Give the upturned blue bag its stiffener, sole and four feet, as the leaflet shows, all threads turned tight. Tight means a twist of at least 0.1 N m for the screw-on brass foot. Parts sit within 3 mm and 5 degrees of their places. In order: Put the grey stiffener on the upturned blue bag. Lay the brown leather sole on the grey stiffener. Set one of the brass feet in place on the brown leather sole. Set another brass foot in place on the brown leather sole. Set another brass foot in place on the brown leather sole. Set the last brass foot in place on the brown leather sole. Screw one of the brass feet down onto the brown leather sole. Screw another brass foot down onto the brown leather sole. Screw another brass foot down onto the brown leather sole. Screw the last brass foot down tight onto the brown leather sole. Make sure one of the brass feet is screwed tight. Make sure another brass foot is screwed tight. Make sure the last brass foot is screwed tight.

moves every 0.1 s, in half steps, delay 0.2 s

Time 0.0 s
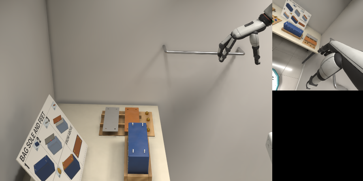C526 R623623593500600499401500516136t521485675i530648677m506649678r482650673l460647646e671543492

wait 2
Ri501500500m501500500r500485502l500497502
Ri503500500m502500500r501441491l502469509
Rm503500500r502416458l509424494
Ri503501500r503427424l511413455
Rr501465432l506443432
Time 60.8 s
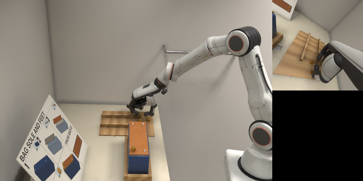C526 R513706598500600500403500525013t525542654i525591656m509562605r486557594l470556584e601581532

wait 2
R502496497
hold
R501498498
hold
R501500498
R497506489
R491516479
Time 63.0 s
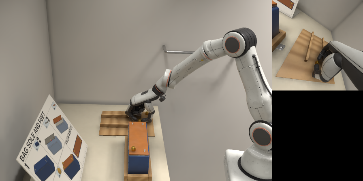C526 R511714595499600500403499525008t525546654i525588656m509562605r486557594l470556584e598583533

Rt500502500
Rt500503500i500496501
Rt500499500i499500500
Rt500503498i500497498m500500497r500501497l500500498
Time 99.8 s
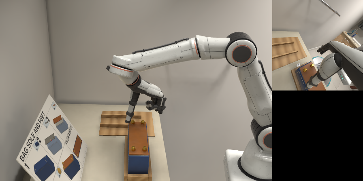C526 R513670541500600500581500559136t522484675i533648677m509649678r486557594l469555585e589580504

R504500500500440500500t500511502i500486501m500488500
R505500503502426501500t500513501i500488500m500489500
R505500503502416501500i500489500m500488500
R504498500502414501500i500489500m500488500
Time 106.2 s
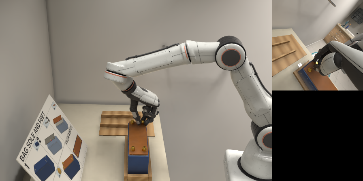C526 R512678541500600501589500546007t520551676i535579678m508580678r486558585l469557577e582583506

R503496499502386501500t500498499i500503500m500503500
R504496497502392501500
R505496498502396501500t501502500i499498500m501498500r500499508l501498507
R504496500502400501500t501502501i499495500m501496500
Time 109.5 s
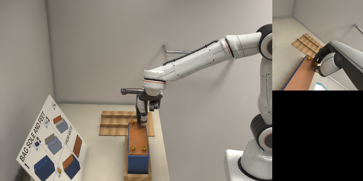C526 R512678541502600500483500599016t520547676i534584678m509585678r486558584l469558576e616570500

R503506499501482503500t501509498i498494498m500496498r500501499l500501499
R503506499499532502500t502519494i497489496m500491496r500500496l500500496
R500506500499574502500t503527490i497485494m500487494l501500496
R497504501499594502500t503525490i497485494r500500496l501501496
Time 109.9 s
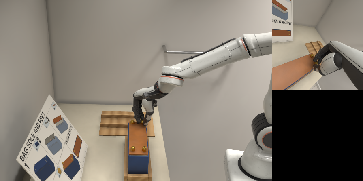C526 R513678541500600501442500581009t521551676i534582679m509581678r486557594l470555585e627569499

R497504501500602500500m499488494r500500496l501501496
R497504501498606499500r500500496
R499504502498608499500r500501496l500501497
R499504502498614499500r500501496l500501497
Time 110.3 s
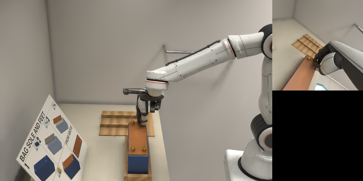C526 R512678541499600500501500600005t520553676i534580678m509580678r486557589l470556580e612571500

R501506503497618496500
R501506503497614498500t504518494i498490497m500491496r500500498l500500498
R501502503498572499500t501506498i499497499m500497499r500500501l500500501
R502500501498518499500t500499500i500501500m500501500r500500502
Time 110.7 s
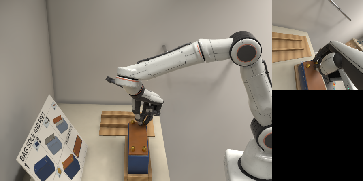C526 R512678541499600501575500567005t520553676i534579678m508580677r486557584l470557576e588580503

R503498499498454499500i500502500m500501500
R503496499498408499500t501499500i500503500m500502500
R504496497501390498500t500499500i500503500m500502500
R504496497502386501500t500498500i500503500m500503500
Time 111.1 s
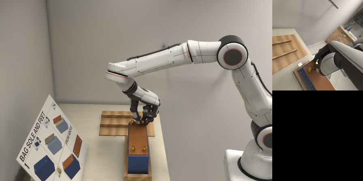C526 R512678541500600500588500547008t519551676i534580678m508581678r486557585l469557576e584582505

R504496497502390501500
R504496500502394501500t501499500i499500500m501500500r500500503l501499503
R504496500502398501500t501504500i499495500m500496500r499500508l501498508
R506496501501404503500t501504501
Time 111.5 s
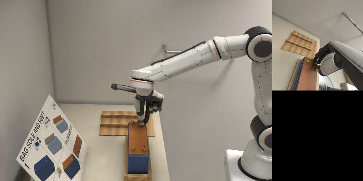C526 R512678541501600499517500599014t520549676i534584678m509584678r486557585l469558577e606573500

R506498501501416503500i500495500m500501500l500499505
R504502500501454503500t501504499i499496499m500498499r500500501l500500501
R502506501501498503500t502514494i498491496m500493496r500500497l500501497
R500506500498546503500t502523490i497487494m499487494r500500496l501500496
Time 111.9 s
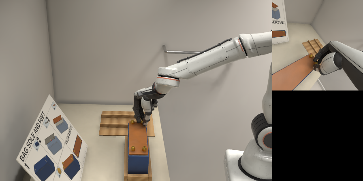C526 R513678541501600500447501585009t521552677i534582679m509582678r486557593l470555584e626569499

R499506502499580502500t503524490i497486494r500500496l501501496
R497504501500598500500t504524491i497487495m499488495r500500496l501501496
R497504501500604500500m500489496r500501496
R499504502498608499500r500501496l501501497
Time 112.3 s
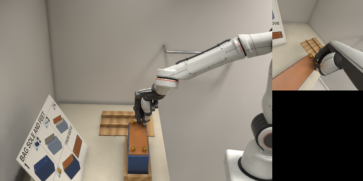C526 R513678541500600500469500595005t520553675i534580677m508580676r486557590l470556581e621570500

R499504502498610499500r500501496l500501497
R498504503498616499500
R500506504498618499500t503524491r500501496l500501497
R501504503497602498500t502515495i498492497m500494497r500500498l500500499
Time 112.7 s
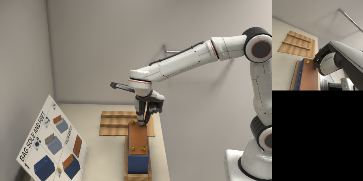C526 R512678541499600500545500589006t521553675i534580678m509580677r486558585l470558577e598575501

R501502503497558498500t500503500i500499500m500499500r500500501l500500501
R502500501498502499500t500499500i500501500m500501500
R503498499501440498500t500499500i500502500m500501500r500500502
R504496497501400498500t500499499i500502500m500502500
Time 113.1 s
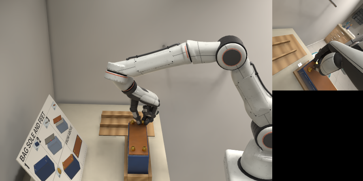C526 R512678541500600500591500542007t520552676i534580678m509581677r486558583l469558575e582584506

R504496497500386500500t500499500i500502500m500503500
R503496499502388501500
R503496499502394501500t500499500i500501500
R504496500502396501500t500500501i500499500m500499501r500499509l501497508
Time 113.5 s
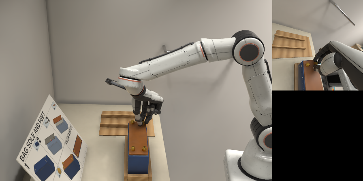C526 R512678541501600499549500587011t521550676i534583678m509583677r486558584l469558576e596576501

R506496501501400503500t500503501i500496500m500497501
R506496501501402503500m500496500
R504500500501428503500t500499500i500495500m500501500
R503504502501466503500t500508497i499496498m500496498r500500499l500501499
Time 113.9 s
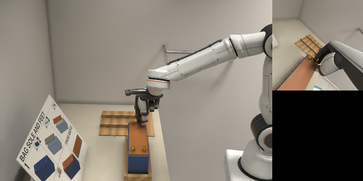C526 R512678541501600500471501596011t522550677i534583678m509583678r486557591l470555582e619570500

R502506501501514503500t501518493i497491496m500491495r500500496l501501497
R500506500499560502500t502527490i497489495m499487494l501501496
R499504502499588502500i497488496r500500496l501501496
R499504502500600500500t503524491r500500496l501501496
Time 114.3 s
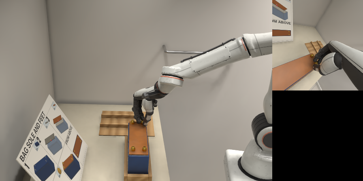C526 R513678541500600500446500584007t521553676i534581678m509582678r486557592l470556583e627569499

R498504503500604500500r500500496
R498504503498608499500r500501496l500501497
R501504503499612497500r500501496l500500497
R501506503499614497500
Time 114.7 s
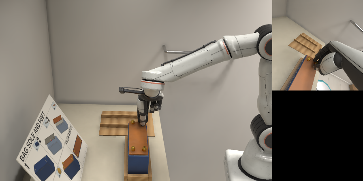C526 R512678540499600500512500599005t521554676i534580678m508581677r486557587l470557578e608572500

R500506504498620499500i498489495r499501496l500501497
R501506503497588498500
R503506502497540498500
R504506500498512499500r500502498l500501499
